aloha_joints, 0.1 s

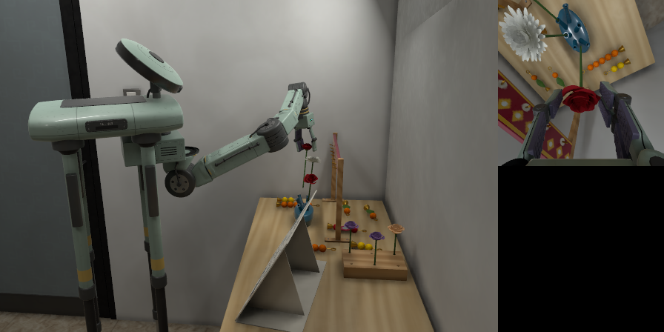R joints 22 114 -79 74 101 -102 23, 799 172 296, 18 -3 -98, -52 85 -12, 58. Torso joints 615. Base. Camera -28 -1615 802, 29 91 -29, 95 -31 -2
[0.381, 1.986, -1.379, 1.284, 1.761, -1.784, 0.396, 0.49, 0.615, 0.000, 0.000, 0.000]

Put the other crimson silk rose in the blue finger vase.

[0.312, 1.958, -1.427, 1.181, 1.719, -1.800, 0.284, 0.40, 0.615, 0.000, 0.000, 0.000]
